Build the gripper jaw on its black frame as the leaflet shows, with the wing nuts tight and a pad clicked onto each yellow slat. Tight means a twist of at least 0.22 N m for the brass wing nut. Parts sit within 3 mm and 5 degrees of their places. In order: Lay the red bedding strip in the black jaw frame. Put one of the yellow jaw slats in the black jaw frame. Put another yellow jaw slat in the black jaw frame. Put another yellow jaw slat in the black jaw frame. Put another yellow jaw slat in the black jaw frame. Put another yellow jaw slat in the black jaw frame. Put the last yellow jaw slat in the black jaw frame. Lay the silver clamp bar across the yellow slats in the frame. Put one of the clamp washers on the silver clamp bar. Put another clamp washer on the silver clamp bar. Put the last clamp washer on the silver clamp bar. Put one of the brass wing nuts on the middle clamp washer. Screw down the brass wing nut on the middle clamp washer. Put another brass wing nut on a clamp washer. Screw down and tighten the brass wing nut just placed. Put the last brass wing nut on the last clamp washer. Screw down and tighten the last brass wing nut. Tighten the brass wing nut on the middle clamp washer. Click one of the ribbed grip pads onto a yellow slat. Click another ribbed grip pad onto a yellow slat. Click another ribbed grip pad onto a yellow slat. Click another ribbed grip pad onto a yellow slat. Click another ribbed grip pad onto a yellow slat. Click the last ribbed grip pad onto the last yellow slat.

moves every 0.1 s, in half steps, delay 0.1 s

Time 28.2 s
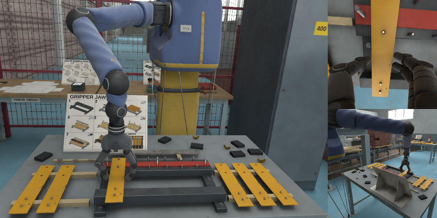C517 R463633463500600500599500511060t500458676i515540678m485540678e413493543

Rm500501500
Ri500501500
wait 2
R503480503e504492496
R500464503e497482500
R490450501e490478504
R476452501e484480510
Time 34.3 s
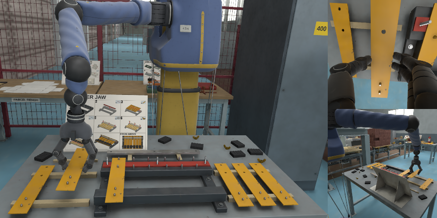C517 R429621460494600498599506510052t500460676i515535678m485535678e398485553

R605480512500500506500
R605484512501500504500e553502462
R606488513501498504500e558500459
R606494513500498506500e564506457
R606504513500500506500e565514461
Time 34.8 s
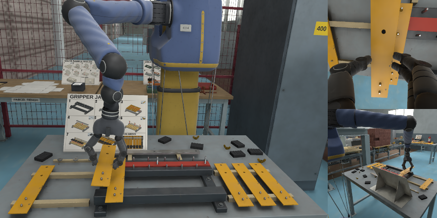C517 R456618462490599498599511511052t500460676i515535678m485535678e409483545

R600510511500500506500e572518459
R590520512
R569528510500500503500
R541528507500500503500
R517516506
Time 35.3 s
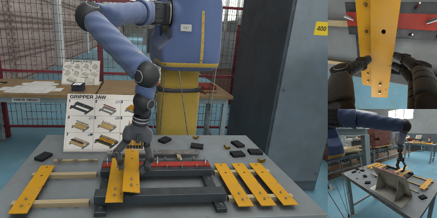C517 R479625464485599498598515511052t500461676i515535678m485535678e425488536

hold
hold
hold
R504494501499500501500
R504496499
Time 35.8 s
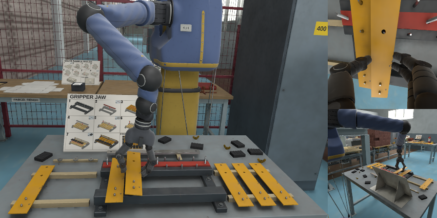C517 R480627464485599498598515511052t500460676i515535678m485535678e427490535

R503502500499500504500
R503508503499500504500
R504512504
R501510504499500501500
R500504503
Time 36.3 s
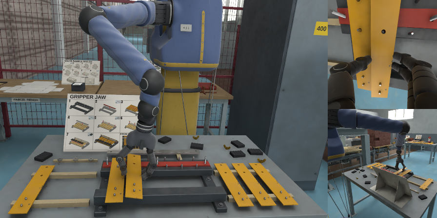C517 R480630464483598497598517511052t500461676i515535678m485535678e429491534

hold
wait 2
R503496503t500510498i500492498m500492498
Rt500499500i500499500m500499500
Rt500499500i500501500m500501500
Rt500498500i500503500m500503500
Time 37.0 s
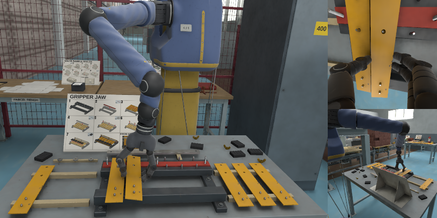C517 R480632464482598497598518511054t500460677i515536678m485536678e430493534

Rt500496500i500504500m500504500
Rt500498500i500505500m500505500
Rt500499500i500504500m500504500
hold
hold
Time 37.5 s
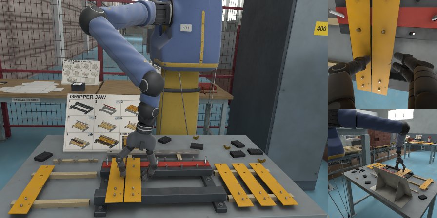C517 R480631464482598497598518511062t500457676i515541678m485541678e430492534

hold
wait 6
R501480501
R497460503
R479450501
R453452498501500499500e467472513
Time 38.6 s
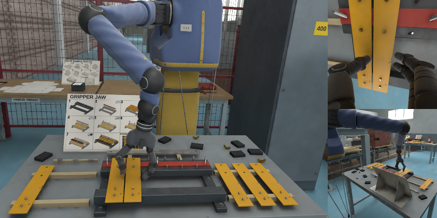C517 R480628464482598497598518511062t500457676i515542678m485541678e428490534

R421462494501500496500e448478524
R400474492501500493500e439488529
R391486492501500493500e438492536
R390492491500500494500
R390498491500502494500
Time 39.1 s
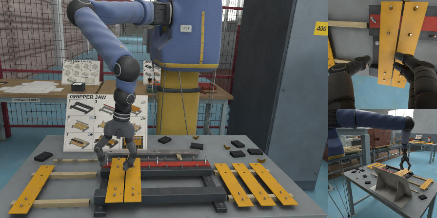C517 R458620462487599498598513511062t500457676i515542678m485542678e413484542

R388502492501502496500
R387504494501500496500e464504527
R391508492500500494500
R390510491499500496500
R390514491499500496500
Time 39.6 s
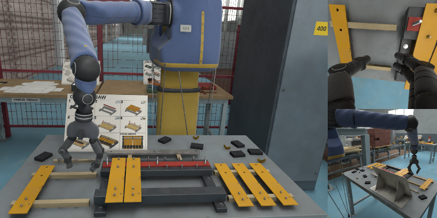C517 R428621459492600499599508511062t500457676i515542678m485542678e401484551

R391518492500500494500
R394520492500500494500e501520501
R397528492499500496500
R404532494499502496500
R428538498
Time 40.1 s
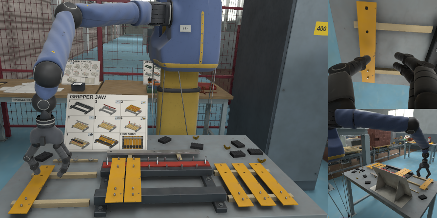C517 R399628457498600500599502511062t500457676i515542678m485542678e397489554

R455536500499500499500
R482520501
R497504503
hold
hold
